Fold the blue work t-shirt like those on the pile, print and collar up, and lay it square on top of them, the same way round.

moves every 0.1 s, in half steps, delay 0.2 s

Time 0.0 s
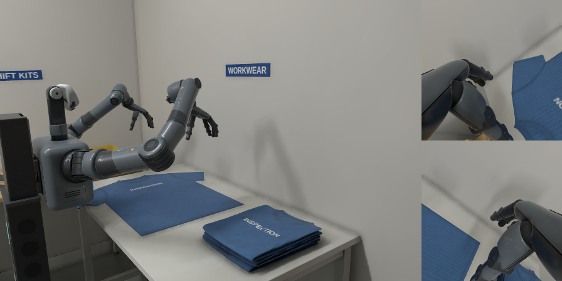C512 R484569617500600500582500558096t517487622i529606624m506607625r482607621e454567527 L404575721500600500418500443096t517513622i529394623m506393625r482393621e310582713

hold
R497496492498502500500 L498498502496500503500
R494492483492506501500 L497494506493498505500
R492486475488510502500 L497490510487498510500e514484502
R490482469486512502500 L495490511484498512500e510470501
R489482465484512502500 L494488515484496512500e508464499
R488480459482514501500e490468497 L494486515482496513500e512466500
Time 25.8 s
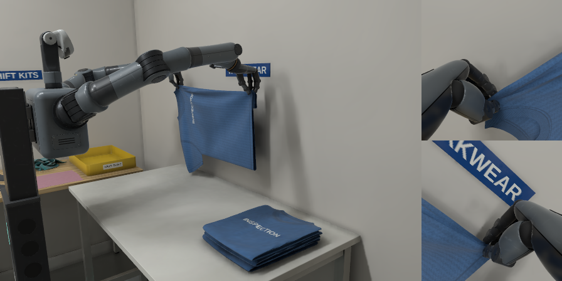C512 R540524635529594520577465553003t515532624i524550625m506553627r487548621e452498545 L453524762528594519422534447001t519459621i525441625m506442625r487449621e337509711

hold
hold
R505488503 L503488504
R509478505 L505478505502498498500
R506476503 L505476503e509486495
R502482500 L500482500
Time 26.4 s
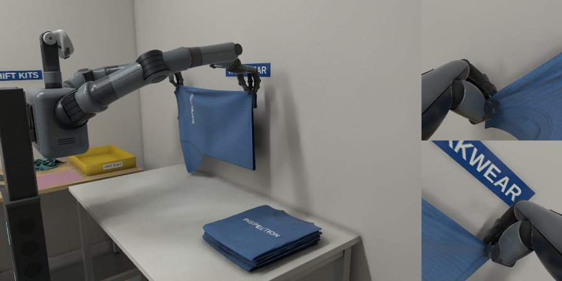C512 R541522635528594520577465553003t515532624i524550625m506553627r487548621e452498546 L454522762528594519423534447001t519459621i525441625m506442625r487449621e338509710

R493492495 L493492495
R487506492 L487504492
R480520487 L480520487
R475530483500500502500e491490465 L473532484
R471538480 L469540480
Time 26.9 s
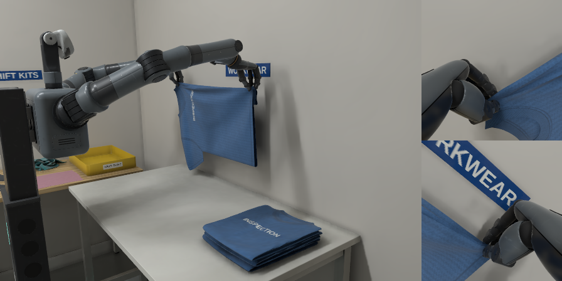C512 R540521634529594520577465553003t515532624i524550625m506553627r487548621e451497544 L453521761529594520423535446001t519459621i525441625m506442625r487449621e335508710

R466542476 L466540476
R460548473 L462548473
R457550470 L457550470
R453556466500500500500 L453556466
R449560465502500498500 L449560465502500500500
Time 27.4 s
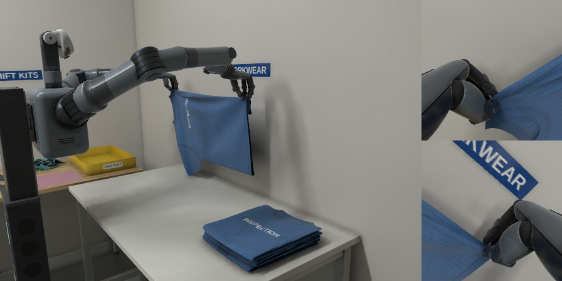C512 R531532629528594520577466553003t515532624i524550625m506553627r487548621e448496532 L444533756529594520423535446001t519459621i525441625m506442625r487449621e321510712

R445562465 L446562463
R444564463 L446562463
R444564463500500500500 L446566461500502498500
R444564463502498500500 L446566463502502498500
R444564463 L446566463
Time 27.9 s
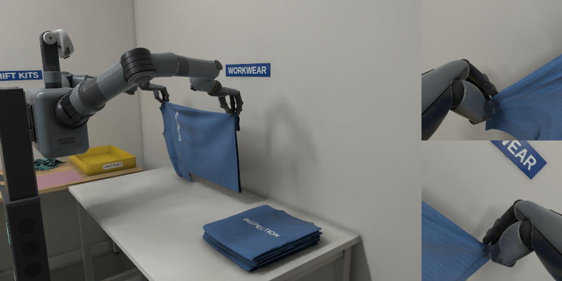C512 R518549619530593521577464552003t515532624i524550625m506553627r487548621e443498518 L430549746530593521424537447001t519459621i525441625m506442625r487449621e304513710

R444566461500500500500 L444566461
R446564463500500498500 L446564461500500498500
R444566463 L446564463502500498500
R444566463500500500500 L446564463
R444564463 L444566463
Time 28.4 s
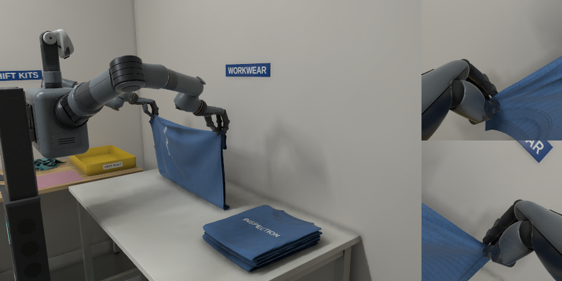C512 R503566609532592522576461552003t515532624i524550625m506553627r487548621e437504506 L416567736532592522424539448001t519459621i525441625m506442625r487449621e292513704

R446564463502500498500 L446566463500500500500
R446564463 L447566465502500498500
R444566463 L446566463
R447562467 L447562465
R462546475 L462544473
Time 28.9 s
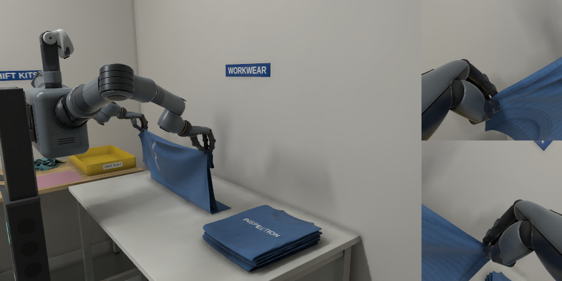C512 R489584599533591523576459551003t515532624i524550625m506553627r487548621e431509499 L402584726534591524425541448001t519459621i525441625m506442625r487449621e285512700

R478526485 L478526485500500500500
R489514491500500500500 L487518492
R494510497 L487516492
R498504498 L487516492
R498502498 L484518490502500498500
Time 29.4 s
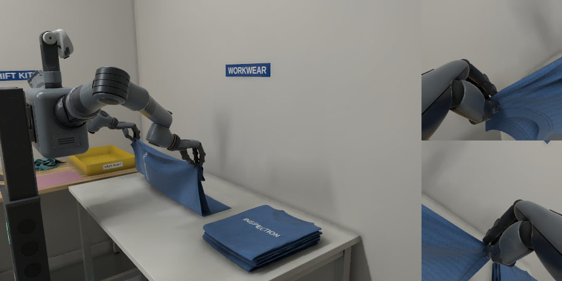C512 R481593594533591523576459551003t515532624i524550625m506553627r487548621e430510497 L394593721534591524425542448001t519459621i525441625m506442625r487449621e284511699

L486516490
L491510493
hold
hold
hold
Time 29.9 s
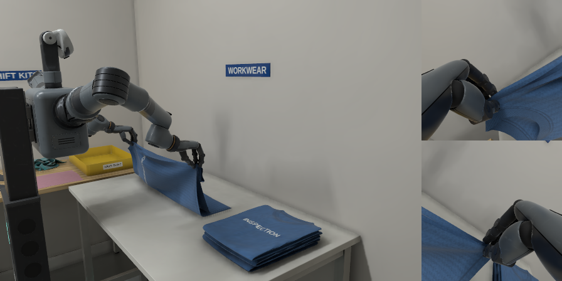C512 R481593594533591523576460551003t515532624i524550625m506553627r487548621e430511497 L391597718535590524426543448001t519459621i525441625m506442625r487449621e283512699

hold
hold
hold
hold
hold
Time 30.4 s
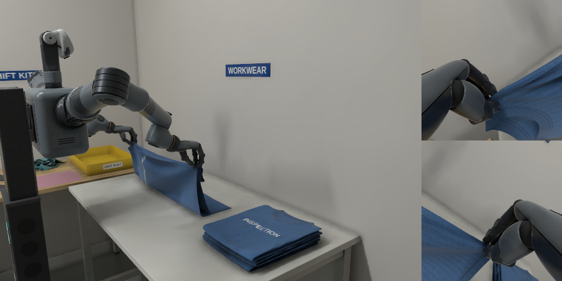C512 R481593594533591523576460551003t515532624i524550625m506553627r487548621e429511497 L391597719535590524426543448001t519459621i525441625m506442625r487449621e283512699

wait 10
Re499506496
hold
R500500498
hold
hold
Re502496502
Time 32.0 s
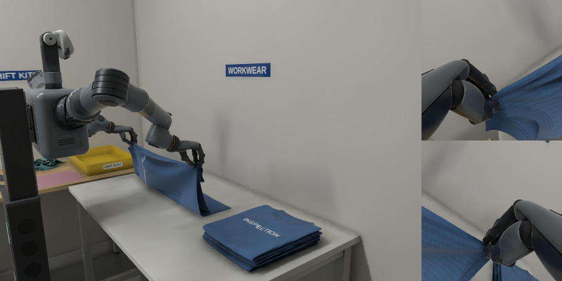C512 R481593594534591523576459551003t515532624i524550625m506553627r487548621e429511497 L391597719535590524426543448001t519459621i525441625m506442625r487449621e283512698

Re502496502
Re502498500
Re500502498
Re500502498
Re500500500
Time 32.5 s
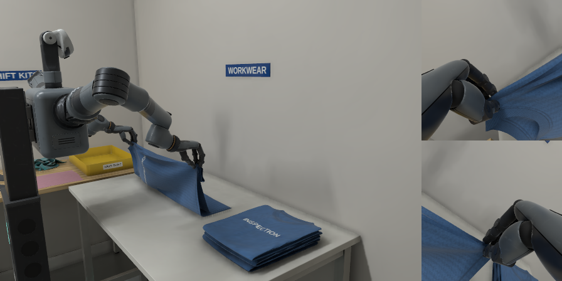C512 R481593594533591523576459551003t515532624i524550625m506553627r487548621e429511497 L391597719535590524426543448001t519459621i525441625m506442625r487449621e283512699

Re500500500
Re500502500
Re481560468
Re476584457
R493512493505496507500e491496495 L498500500
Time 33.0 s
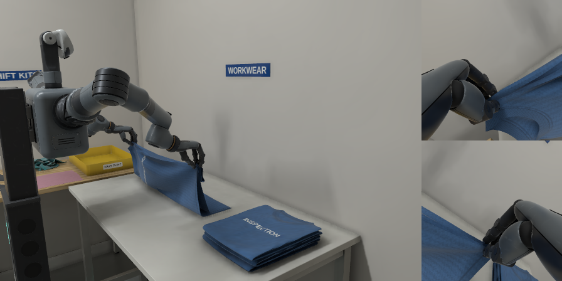C512 R481593594533591523576459551003t515532624i524550625m506553627r487548621e429511497 L391597719535590524426543448001t519459621i525441625m506442625r487449621e283512699

R483526482513490518500e482492488 L496502501
R480532474517486524500 L492508497498500502500
R478534473518486530500 L484516490
R479532477518488530500 L475526483498500502500
R474536475518490528500 L471534480499500504500
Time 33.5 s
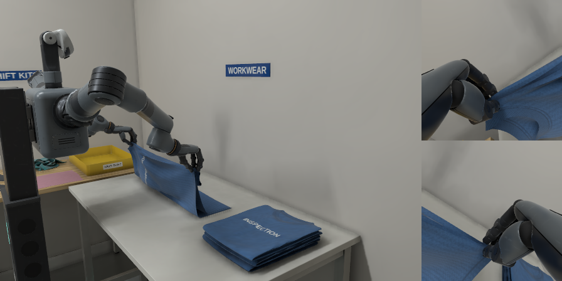C512 R477598591519593533577465554003t515532624i524550625m506553626r487548621e426509495 L390598718534591524425542448001t519459621i525441625m506442625r487449621e283511698

R472540472520492528500e477550467 L466542476e500506502
R465548468518494528500e489538481 L460548473498500502500
R453566468518492530500e506536487 L453552470498500502500
R433594465519490532500e530524512 L453560468499500504500
R425596458512492527500e539512521 L455556470499500504500
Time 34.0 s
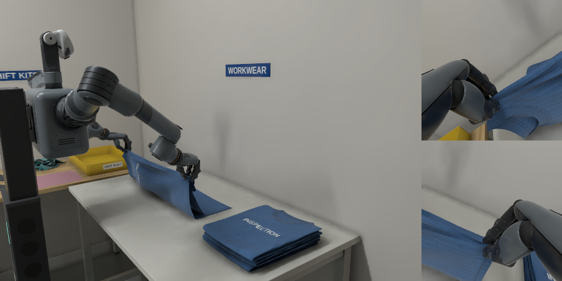C512 R473604585499590544580475554003t515532624i524550625m506553626r487548621e422512491 L381609712532592522424539448001t519459621i525441625m506442625r487449621e283513699

R441584452506498513500e537506519 L453560466
R450570459499500506500e528514512 L451560466496500503500
R447564467497500505500e521526503 L449560467497500505500
R447560469497500505500e509534495 L451558468
R445564465e498542484 L453554470498500502500
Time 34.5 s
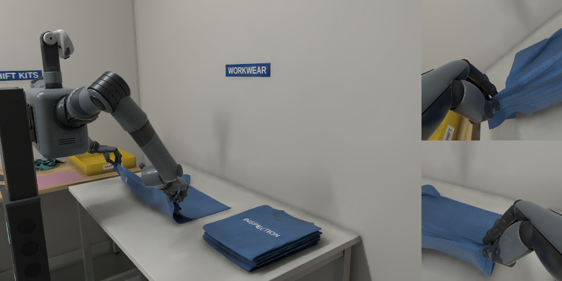C512 R457625576483586549581484556002t515532624i524550625m506553626r487548621e429516495 L368625703530593521424536447001t519459621i525441625m506442625r487449621e284521702

R440566462e482556474 L458550472499500504500
R438568458e457566455 L460544473499500504500e507528509
R435564456e418582433 L464538475499500504500
R439558454e374594408 L469530478497500505500
R448550447e365582412 L473524482
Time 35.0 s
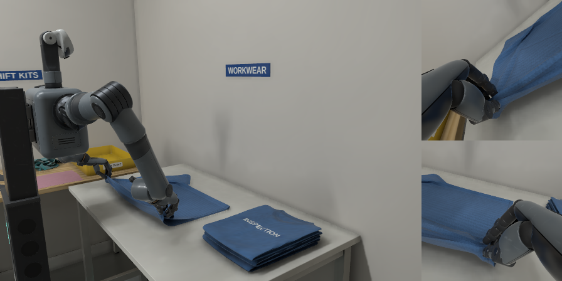C512 R448635572481586547580486558002t515532624i524550625m506553626r487548621e428524492 L356639695528594519422534447001t519459621i525441625m506442625r487449621e286529704

R466540432e372558423 L478516487498500502500
R488528425e393532442 L484510490498500502500
R501514435
hold
L500502500
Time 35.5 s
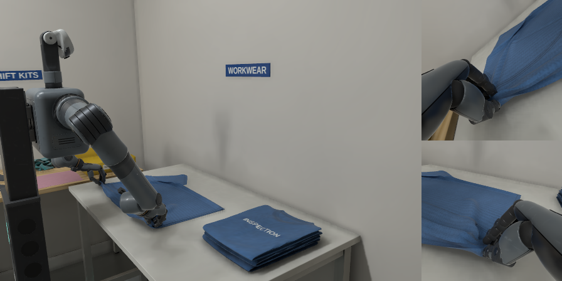C512 R439643565481586548581486557002t515532624i524550625m506553626r487548621e411535481 L351644691525595518422531446001t519459621i525441625m506442625r487449621e286531704

L502502502
hold
hold
hold
hold
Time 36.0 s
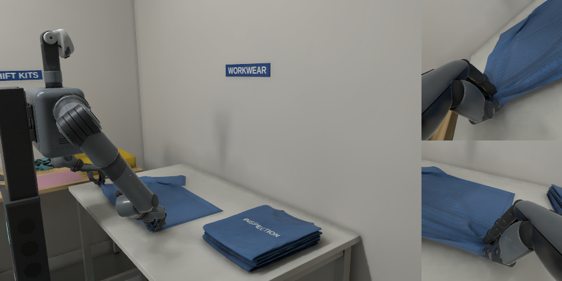C512 R439643564482586548581486556002t515532624i524550625m506553626r487548621e411535481 L351644691525595517422530446001t519459621i525441625m506442625r487449621e286532704

hold
hold
hold
hold
R492500497498500498500 L494502497
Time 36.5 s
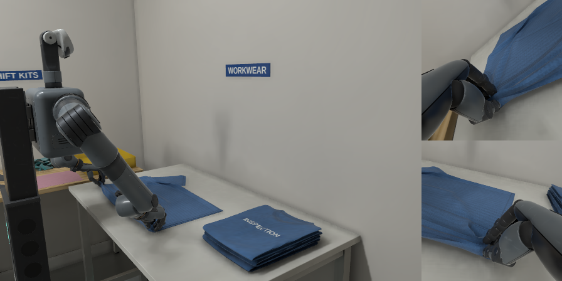C512 R439643564482586548581485556002t515532624i524550625m506553626r487548621e411535481 L351644691525595517422530446001t519459621i525441625m506442625r487449621e285531704

R485500492494500497500 L487504492
R480500489494502497500 L482504488500500498500
R480500489493502495500 L480504487
R480500489493502495500 L482504488
R485500492493502495500 L487502492
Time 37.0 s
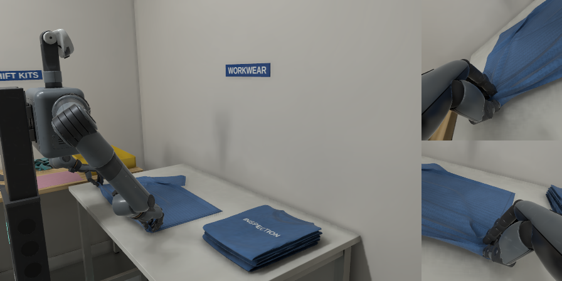C512 R436643562484588545581486556002t515532624i524550625m506553626r487548621e405535479 L348645689526595517422531446001t519459621i525441625m506442625r487449621e285532704

R493502495 L491502495
R498500498498500500500
hold
hold
hold
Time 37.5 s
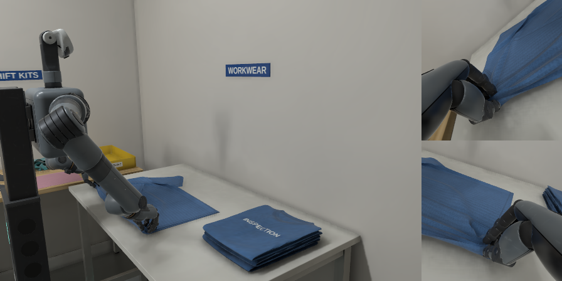C512 R434643560487590541582486556002t515532624i524550625m506553626r487548621e401535477 L346645688526595517422531446001t519459621i525441625m506442625r487449621e285533704

R500500498t506532487i498481491 L498498498t502478490
R497500496t504522493i499491496m500496496r499507501 L495498497502500502500t500488495i499511495m500503497r499494501
R495498495498500498500t502501499i501511501m500511500r498519502 L493498495t499508501i501495499m500491499r499486501
R493498495t502486500i502524500m500520498r498528501 L493496495t498522502i501485499m500483499r498476501
R491498493500500500500t502482500i502523500m500518499r498519500 L491494495t498525502i502483500m500483500r498482500
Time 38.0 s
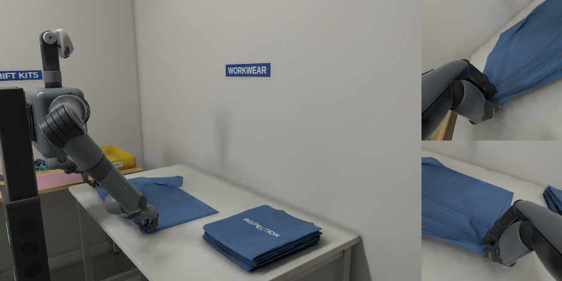C512 R433643560487591541581486556004t515533624i524552625m506556626r487555622e401535477 L345645687525595518422531446003t518460621i525440625m506440624r487443622e284533704

R491498493i502516499m500513498r499508498 L491494495i501486500r499490499
R493496495t500494500i501508500m500507500r500504498 L493496495t500508500i500495500m500496500r500496499
R493496495i500503500m500503500 L493496495t500501500r500498499
R493498495i500501500 L493496493
R491498495 L493494493
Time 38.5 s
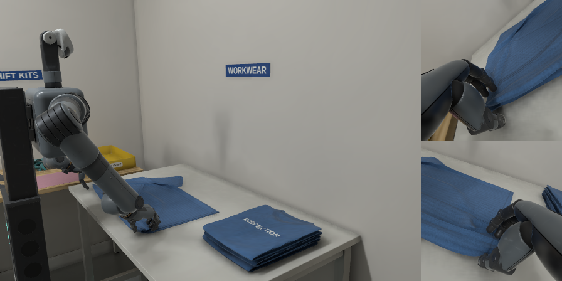C512 R431643558487591541581486556042t517517624i526576625m506576625r485575621e399533477 L343644686525595518422531446043t517483623i526424624m506424624r485425621e284531703

R492496497 L493494495
R494492497 L494492497
R495486497e517476506 L496488499
R496480501502498500500e547462516 L498482498
R495472507504498501500e599444545 L502474500
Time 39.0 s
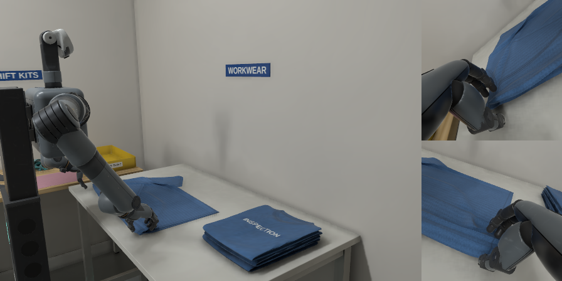C512 R429641557487591541581486556042t517517624i526576625m506576625r485576621e400530477 L341641685525595518422531446042t517482623i526424624m506424624r485424621e283529702

R504468499500500500500e632424575 L504468501
R513468494496502499500e626426595 L506466501
R514460500e611430614 L506460503
R509448507e587432617 L507450507
R515440506e550428600 L511442509
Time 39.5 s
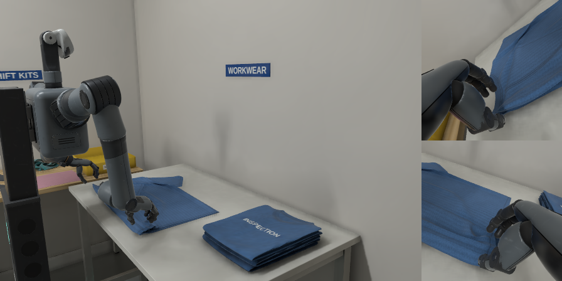C512 R430633558486590540581487557042t517517624i526576625m506576625r485576621e429512497 L342633685525595518422531446042t517482623i526424624m506424624r485424621e281520700

R516438510e514432571 L516436510
R518440512e493434551 L520436511
R513462508502502498500 L513458506
R505486503
R498498500500500500500
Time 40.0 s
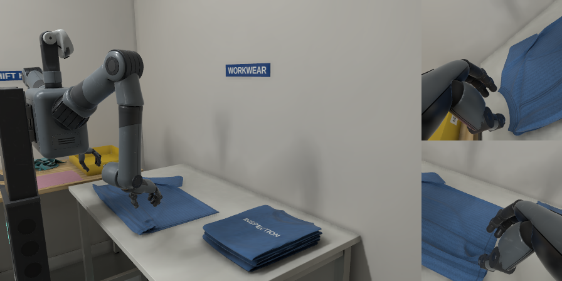C512 R434618560488591540581486556042t517517624i526576625m506576625r485576621e434496516 L345618688525595518422531446042t517482623i526424624m506424624r485424621e279503691

L500502502
hold
hold
R500498500 L500496500
R500486500e500488500 L500486500e497486496
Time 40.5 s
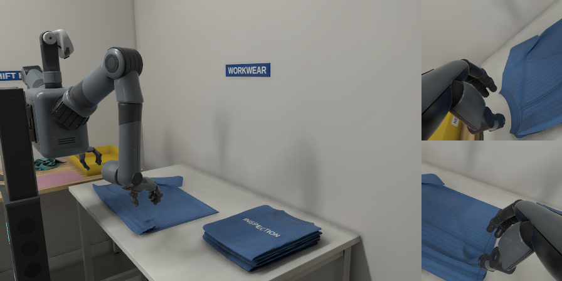C512 R434618560488591540581486556042t517517624i526576625m506576625r485576621e434495516 L345618688525595518422531446042t517482623i526424624m506424624r485424621e279503691

R500472500e500472498 L500472500e498472498
R500460500e500460500 L500460500e500458498
R500450500e500450512 L498450500e499446490
R500452500e501452510 L500452500e499450492
R500454500e501456504 L500454500e499454496
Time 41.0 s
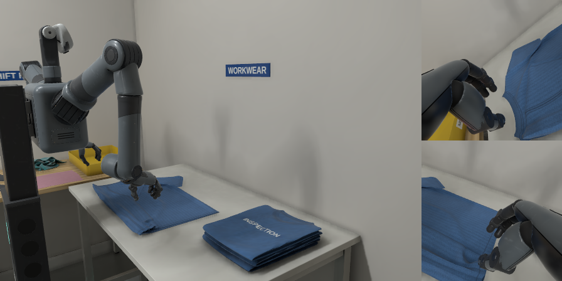C512 R433610560488591540581486556042t517517624i526576625m506576625r485576621e434487518 L345610688525595518422531446042t517482623i526424624m506424624r485424621e279494690

R500458500e500460498 L500460498e500458500
R500458500e500460500 L500460498e500458500
R500464500e501464496 L500464500e500464502
R500462500e502462498 L500460500e500460500
R500460500e501462496 L500460500e500460502
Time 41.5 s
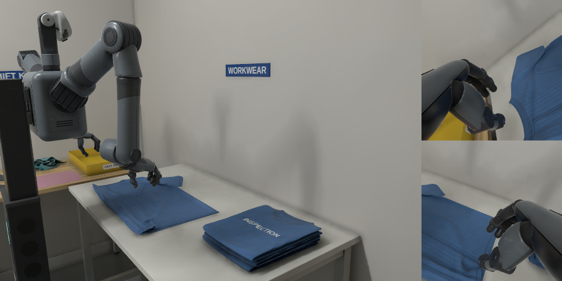C512 R433598560488591540581486556042t517517624i526576625m506576625r485576621e434475518 L345598688525595518422531446042t517482623i526424624m506424624r485424621e278483689

R500458500e500460498 L500460500e500458502
R500458500e500460500 L500460500e500458500
R500462500e502462498 L500462500e500460502
R500472500e502472486 L500470500e501472510
R500486500e502488484 L500486500e501486510
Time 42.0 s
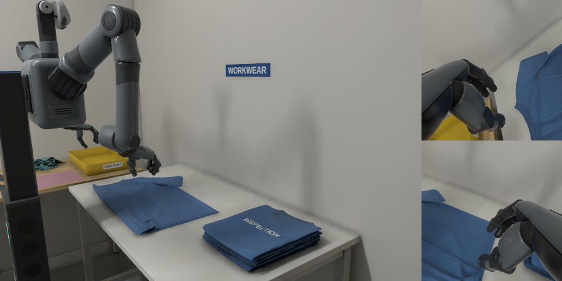C512 R433587560488591540581486556042t517517624i526576625m506576625r485576621e434465518 L345587688525595518422531446042t517482623i526424624m506424624r485424621e278472689

hold
hold
hold
hold
hold
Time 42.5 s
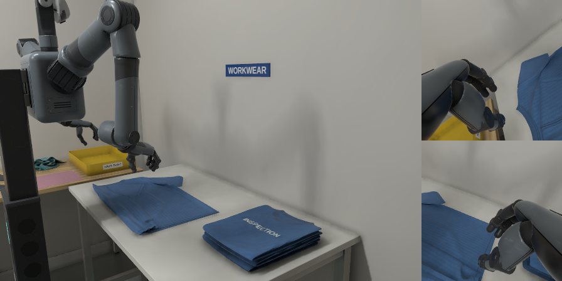C512 R434586560488591540581486556042t517517624i526576625m506576625r485576621e434463516 L345586688525595518422531446042t517482623i526424624m506424624r485424621e279471691

R502498500500502502500
R504498499503504504500
R504498499505508505500
R506496499507514509500
R508494499508518511500
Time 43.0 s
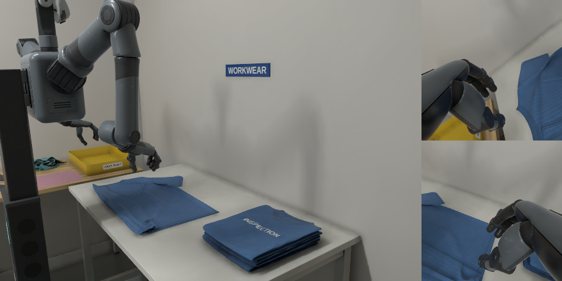C512 R434585560487590542584487553042t517517624i526576625m506576625r485576621e434463516 L345586688525595518422531446042t517482623i526424624m506424624r485424621e279471691

R510494499510522515500e492500487
R512494498515528518500
R516492498517532520500
R518490498517534522500
R522490497522538525500e490500483
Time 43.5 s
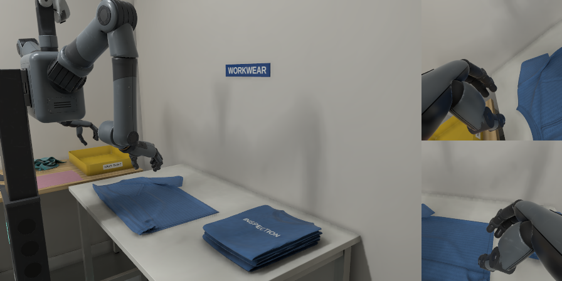C512 R437584560485582555595495532042t517517624i526576625m506576625r485576621e433463513 L345586688525595518422531446042t517482623i526424624m506424624r485424621e279471691

R524490497526542527500e487504476
R523490495528546528500e489506477
R525488492530550530500e489504479
R527488490535552533500e487506480
R529490490537554535500e487508480
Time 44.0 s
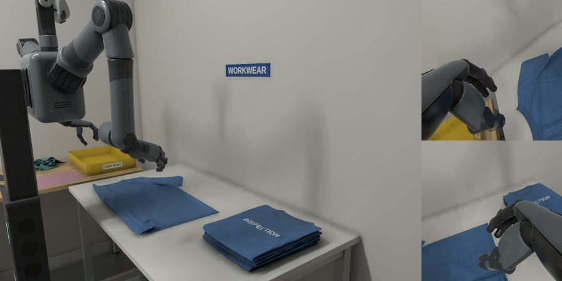C512 R444580560493563577598518494042t517517624i526576625m506576625r485576621e430464508 L345586688525595518422531446042t517482623i526424624m506424624r485424621e279471691

R531492488541556537500e489510477
R530494484544560538500e489512477
R529496480548562538500e489514477
R527498478550562539500e489514479
R525502476554562539500e491516479
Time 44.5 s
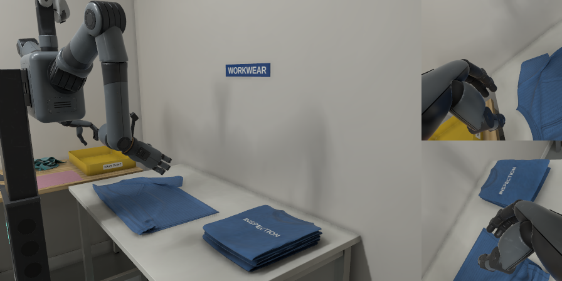C512 R453577556523531592572558462042t517517624i526576625m506576625r485576621e427467502 L345586688525595518422531446042t517482623i526424624m506424624r485424621e279471691

R523506475556564541500e491518479
R518512473558566540500e493520479
R516516473558566542500e494520483
R511522474560566542500e493522481
R505526475562566542500e494524483
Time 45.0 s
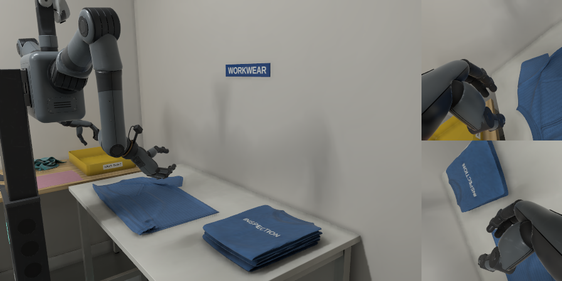C512 R460578549569504573521595475042t517517624i526576625m506576625r485576621e424472497 L345586688525595518422531446042t517482623i526424624m506424624r485424621e279471691

R499530478564566542500e496526484
R495534480564566542500e496526486
R490538485562566540500
R484540490562566542500
R479542497562564540500
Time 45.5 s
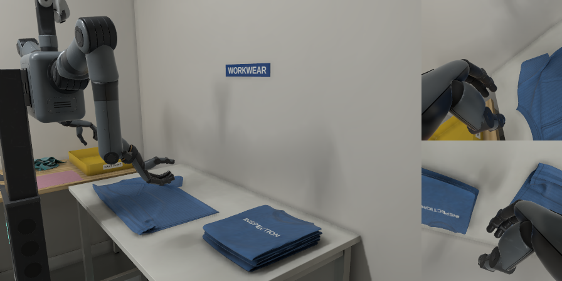C512 R461587541597508522485593532042t517517624i526576625m506576625r485576621e423479492 L345586688525595518422531446042t517482623i526424624m506424624r485424621e279471691

R474542502562564540500
R471542508560562538500
R469540512556560539500
R470536516554560537500
R469534521551558535500e510522501
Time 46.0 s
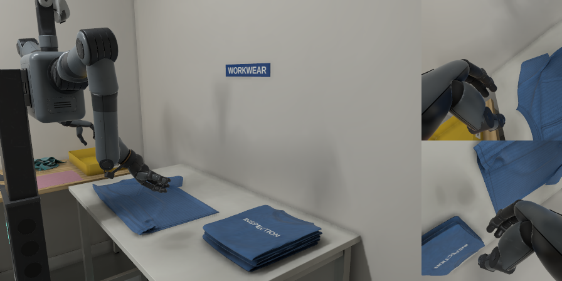C512 R454599541587544479492554583042t517517624i526576625m506576625r485576621e424486490 L345586688525595518422531446042t517482623i526424624m506424624r485424621e279471691

R467532525551554533500e513524504
R468528529549554534500e513520504
R467526527545552534500e508520503
R470522528541548531500e510516503
R471520526536546529500e509520505
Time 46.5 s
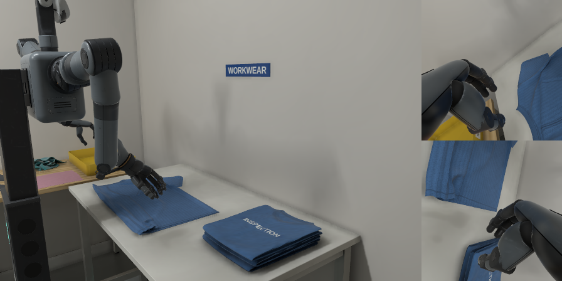C512 R444609547554579471528516595042t517517624i526576625m506576625r485576621e427492491 L345586688525595518422531446042t517482623i526424624m506424624r485424621e279471691

R476516528534544528500e511514505
R477512525532540526500e509514507
R479510525527536522500e508510503
R481510523525534521500e506514503
R485508520523530519500e507512505
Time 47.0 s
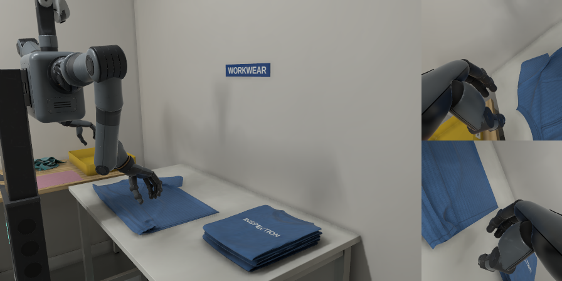C512 R436613554522596482561501579042t517517624i526576625m506576625r485576621e429496492 L345586688525595518422531446042t517482623i526424624m506424624r485424621e279471691

R486506516519526518500e509506507
R488504516516524514500
R490504514514520512500
R491502509510516511500
R495502507507512507500
